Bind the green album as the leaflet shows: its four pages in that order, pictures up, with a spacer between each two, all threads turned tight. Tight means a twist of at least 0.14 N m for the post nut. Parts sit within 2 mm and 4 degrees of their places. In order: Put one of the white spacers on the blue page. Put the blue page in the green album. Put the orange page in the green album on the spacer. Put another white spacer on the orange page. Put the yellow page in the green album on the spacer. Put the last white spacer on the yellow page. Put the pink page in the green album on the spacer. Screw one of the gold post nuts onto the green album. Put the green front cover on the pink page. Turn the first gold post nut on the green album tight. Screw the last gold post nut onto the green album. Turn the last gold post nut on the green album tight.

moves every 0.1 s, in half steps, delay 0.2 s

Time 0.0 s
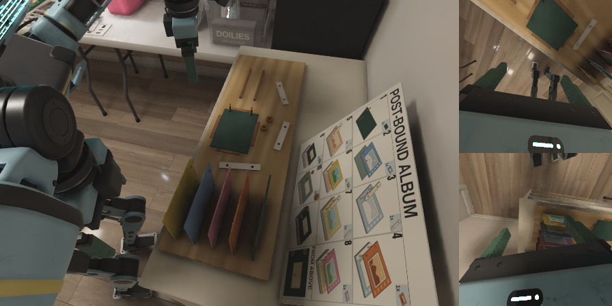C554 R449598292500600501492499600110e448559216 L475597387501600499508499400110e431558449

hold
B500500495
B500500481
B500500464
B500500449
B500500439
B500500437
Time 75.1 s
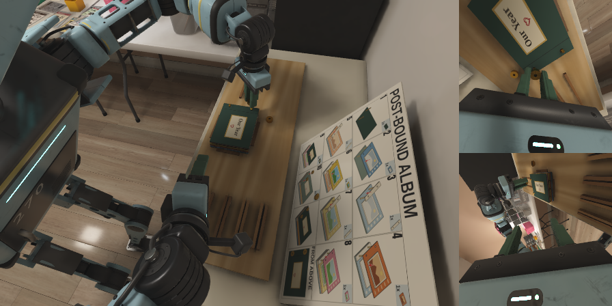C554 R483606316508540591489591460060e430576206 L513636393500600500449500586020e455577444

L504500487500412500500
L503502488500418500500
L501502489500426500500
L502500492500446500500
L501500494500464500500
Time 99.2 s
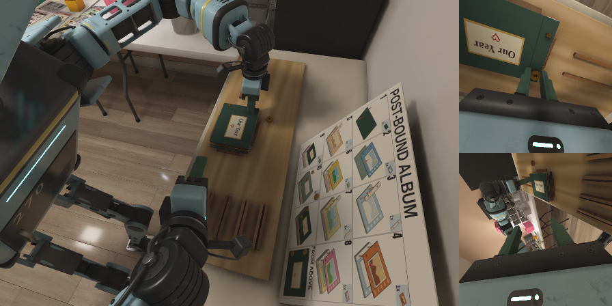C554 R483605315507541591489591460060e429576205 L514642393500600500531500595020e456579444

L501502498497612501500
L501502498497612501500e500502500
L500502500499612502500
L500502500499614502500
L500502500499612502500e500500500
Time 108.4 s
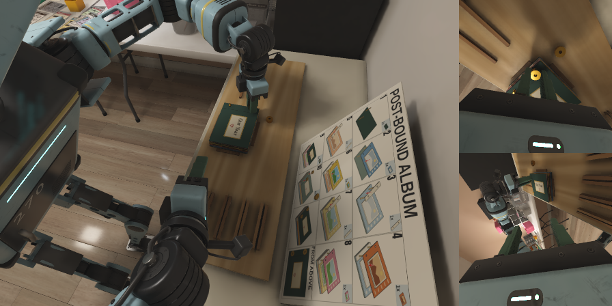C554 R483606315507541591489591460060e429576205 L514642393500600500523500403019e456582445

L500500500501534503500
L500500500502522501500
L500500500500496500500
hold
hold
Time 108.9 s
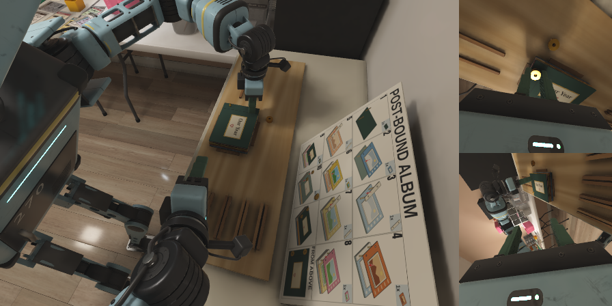C554 R483606315507541591489591460060e429576205 L514642393500600500495500400019e456582444

hold
hold
L500500500500506500500
L500500500500514500500
hold
hold
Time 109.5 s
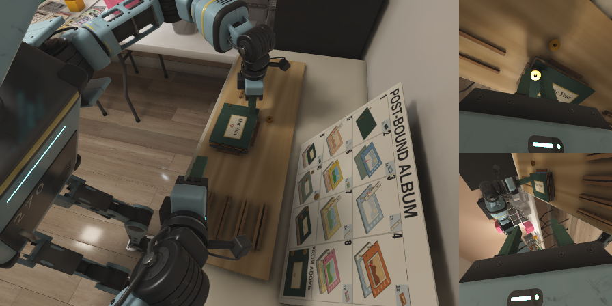C554 R483606315507541591489591460060e429576205 L514642393500600500496500400019e456582444

hold
L500500500500502500513
hold
hold
hold
L500490500
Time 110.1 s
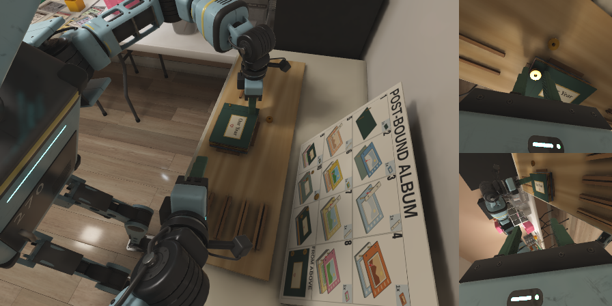C554 R483606315507541591489591460060e429576205 L514642393500600500493500400032e456582444

L500474500
L502464501500494500500
L503466499500482500503
L506474496500466500500
L512490494500450500500
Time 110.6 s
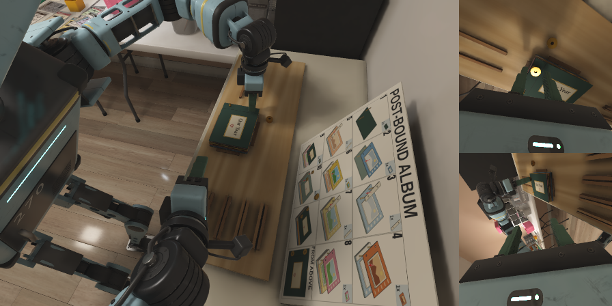C554 R483605315507541591489591460060e429576205 L514638393500600500495500400032e456581444

L514500493500438500500e511492487
L514504493500432500500e507490490
L514502493501428498500
L514502493503426499500
L514502493502428501500
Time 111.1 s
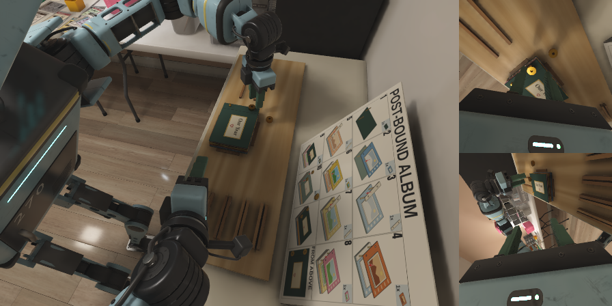C554 R483606315507541591489591460060e429576205 L517635392500600499541500409035e458579442

L514502493500428500500
L514502493501428498500e507494490
L514502493501428498500e508492488
L515502492500428500500e508494488
L514504493500428500500e511496485
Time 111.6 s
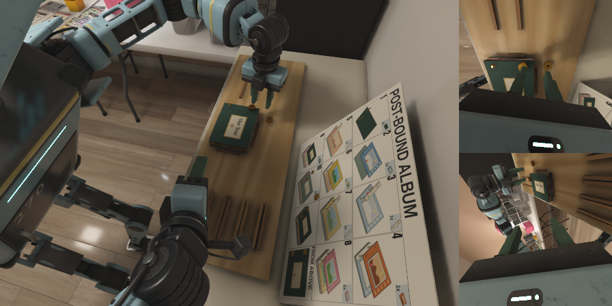C554 R483605315507541591489591460060e429576205 L521635390500600500590500456035e461578439

L514502493501426498500
L514502493501428498500
L514502493500428500500
L514502493500430500500
L512506494501440498500
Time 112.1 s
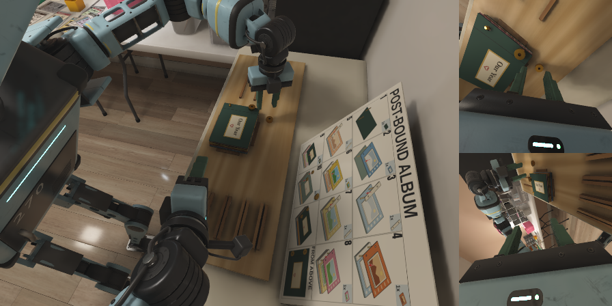C554 R483606315507541591489591460060e429576205 L525636388500600500597500523035e463577436

L510512494501452498500e508496488
L506520496500466500500
L504526500500482500500
L502526501500494500500
L500514500500498500500
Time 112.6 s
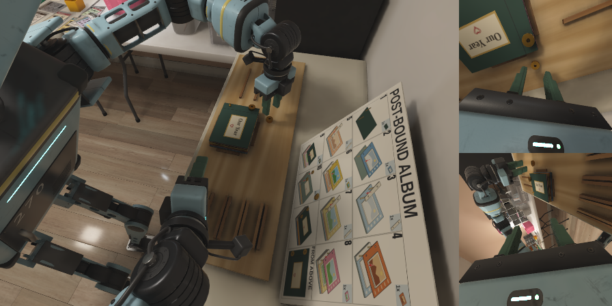C554 R483606315507541591489591460060e429576205 L528639387500600500574500567035e465577433

hold
hold
L500500500
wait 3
L498510499
L499520497502502501500
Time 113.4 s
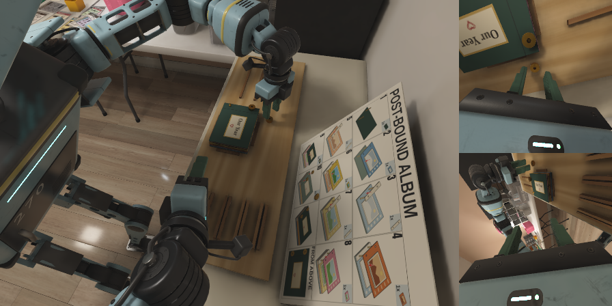C554 R483606315507541591489591460060e429576205 L528642387500600500572500570035e466578433

L498526499
L501528498
L500524500
L500518500
hold
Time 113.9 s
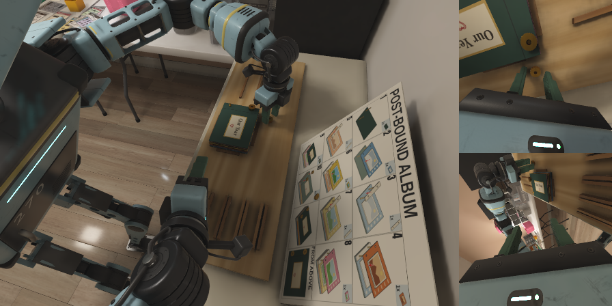C554 R483606315507541591489591460060e429576205 L528648386500600500572500569035e466580432

L500504500500500500465
hold
hold
hold
hold
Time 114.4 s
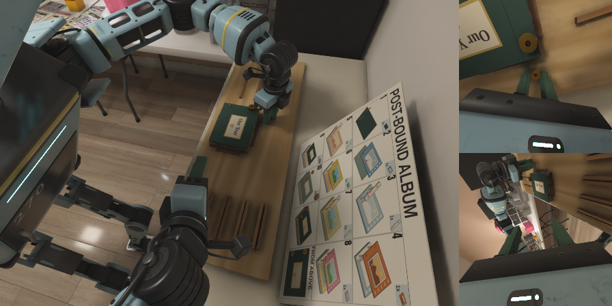C554 R483605315507541591489591460060e429576205 L528650387500600501572500569020e467581432

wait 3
L500496500
L500482500
L500466500
L497448501500494500500
L495442502500488500500
L490456502500478500500
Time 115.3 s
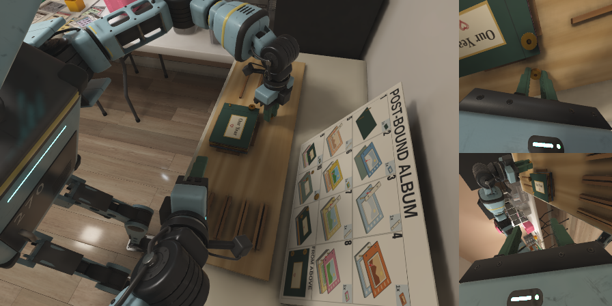C554 R483606315507541591489591460060e429576205 L527644387500600500572500569020e466580432

L486478502500466500500e492484507
L478494505500452500500e486488515
L472498507500440500500
L470500508502436501500
L471500506502432501500
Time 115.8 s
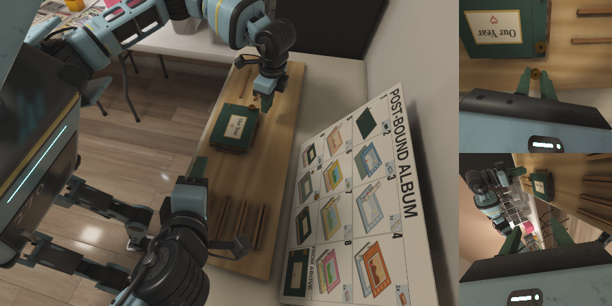C554 R483606315507540591489591460060e429576205 L523637387500600500546500589020e463576435

L471500506500430500500
L470500508500430500500
L468500507500428500500e482496520
L468500507503428499500e483492516
L468500507502430501500e482498518
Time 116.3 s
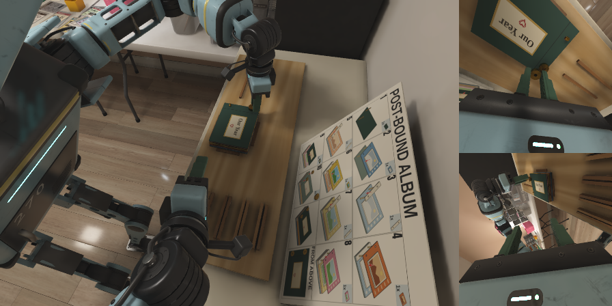C554 R483605315507540591489591460060e429576205 L515637389500600500484500599020e459576441

L468500507500428500500e482502518
L470500508500430500500e483500516
L470500508500428500500
L470500508500430500500
L468500507502430501500
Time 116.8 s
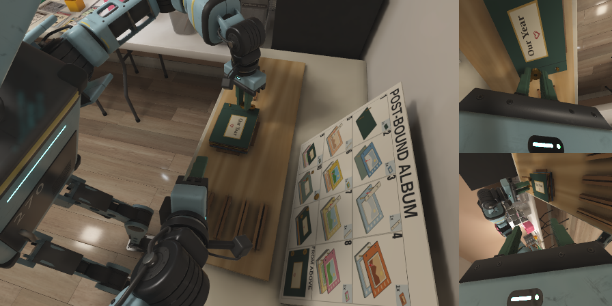C554 R483605315507540591489591460060e429576205 L507636391500600500426500567020e453575446

L471500506502430501500
L471500506501434498500
L478500505500448500500
L485498504500466500500
L493500501502482501500
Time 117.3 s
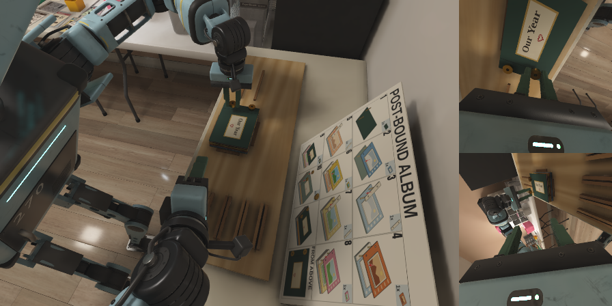C554 R483606315507540591489591460060e429576205 L498637392500600500401500511020e448577450

hold
hold
hold
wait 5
L500500513
L500500527
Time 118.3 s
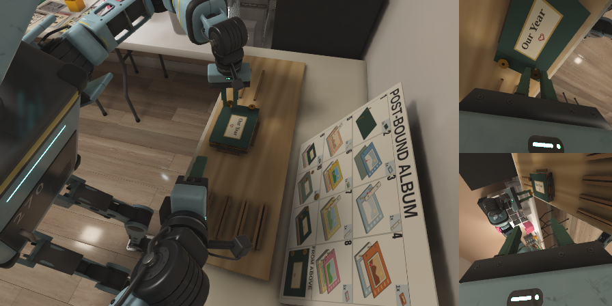C554 R483606315507541591489591460060e429576205 L497637393500600501400500499020e447578451

L500504529
L500510522
L501512512500500500500
L501510503
L500508500
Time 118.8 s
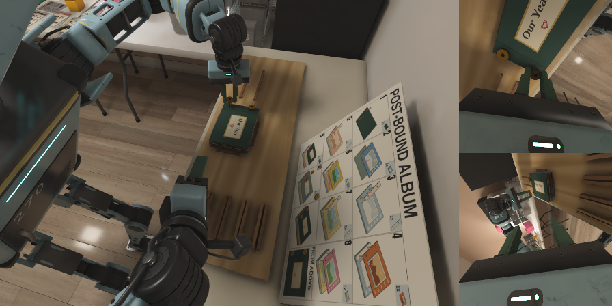C554 R483605315507541591489591460060e429576205 L497638398500600501400500499020e444580454

L500508500
L500508500
L500506500
L500506500
L498508499
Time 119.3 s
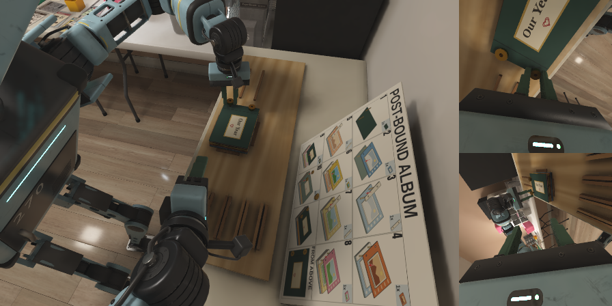C554 R483606315507541591489591460060e429576205 L497640398500600500400500499020e444581454

hold
hold
hold
L500502500499546502500
L500502500499590502500
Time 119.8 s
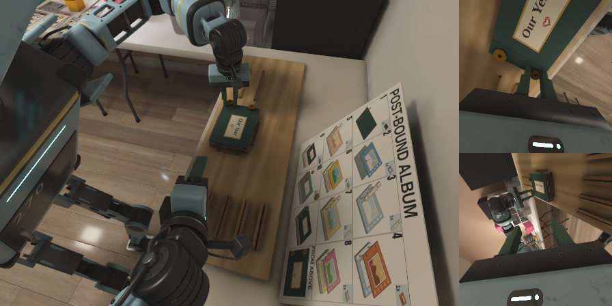C554 R483605315507541591489591460060e429576205 L497641398500600500400500499020e444581454

L500502500499608502500
L500502500499610502500
L500502500499608502500e501496498
L499502502499608502500
L499502502499610502500
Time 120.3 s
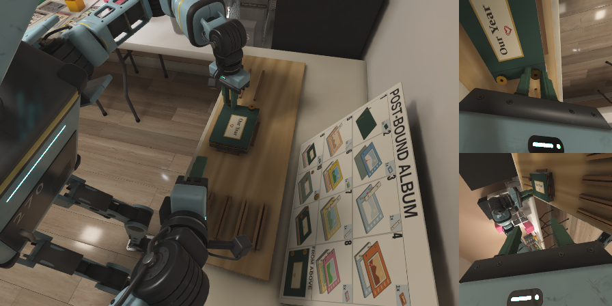C554 R483606315507541591489591460060e429576205 L497641398500600500432500574020e444582454

L499502502499610502500
L499502502499608502500
L499502502499608502500e502494496
L500502500499610502500
L499502502499610502500
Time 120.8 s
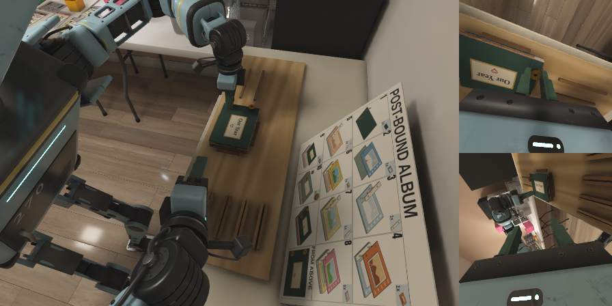C554 R483606315507540591489591460060e429576205 L497641398500600500528500596020e444583454

L499502502499610502500
L499502502499608502500
L499502502499608502500e501498498
L499502502499608502500
L499502502499608502500
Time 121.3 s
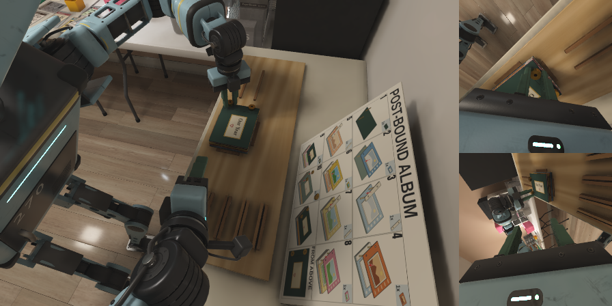C554 R483605315507540591489591460060e429576205 L497641398500600500596500526020e444583454

L501502503499610502500
L501502503499610502500e501498498
L501502503501608503500
L502502501501608503500
L502502501499608502500
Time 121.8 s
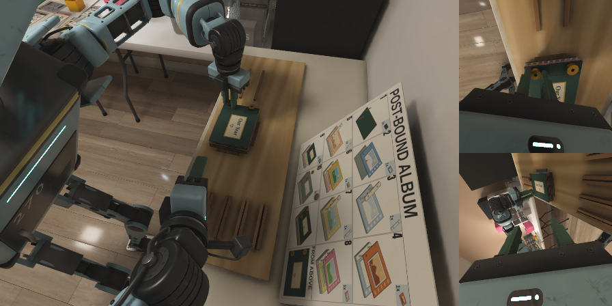C554 R483605315507540591489591460060e429576205 L497641398501600500573500431020e444583455

L502502501499610502500e500500500
L502502501500610500500
L502502501500610500500
L502502501499602502510e501494498
L502502501499564502500
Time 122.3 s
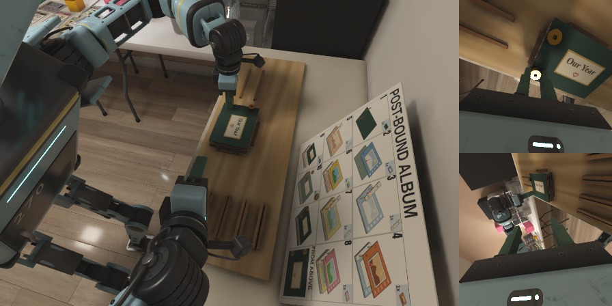C554 R483606315507540591489591460060e429576205 L497641398500600500479500402020e444583454

L501502498500524500500
L501502498
L501500498500492500500
L500500500500452500500
L500500500501412498500
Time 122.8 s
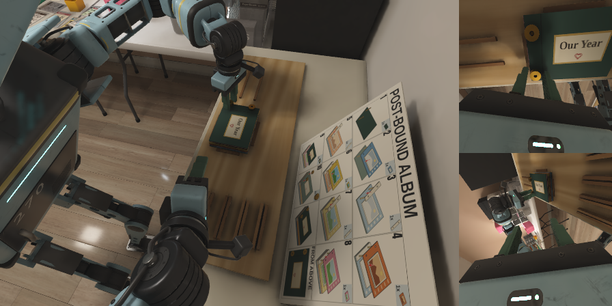C554 R483606315507541591489591460060e429576205 L497642398500600500444500417030e444583454

L500500500501392498500
L500500500501388498500e497496501
L500500500503388499500
L500498500501388498500
L500500500501388498500
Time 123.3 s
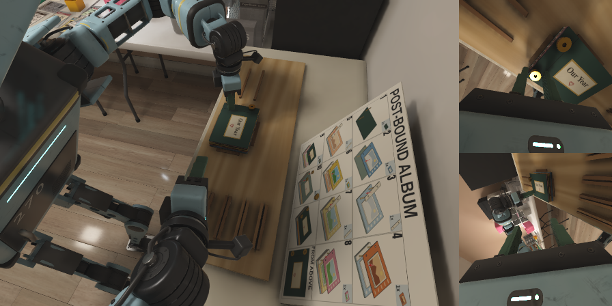C554 R483606315507541591489591460060e429576205 L497642398500600500526500403030e444583454

L500500500500388500500e501496498
L500500500500388500500
L500500500501388498500
L500500500501388498500
L500500500501388498500e502494496
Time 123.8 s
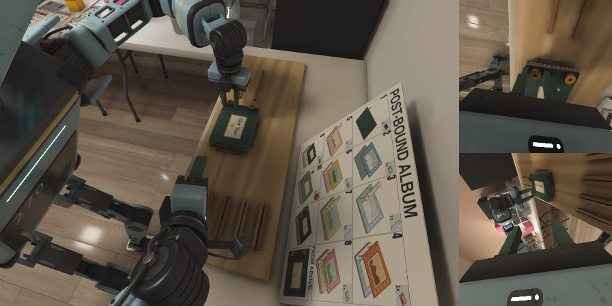C554 R483605315507540591489591460060e429576205 L497642398500600500597500474030e444583454

L500500500503388499500
L500500500500388500500
L500502500500388500500
L500500500501388498500e501498498
L500498500503386499500
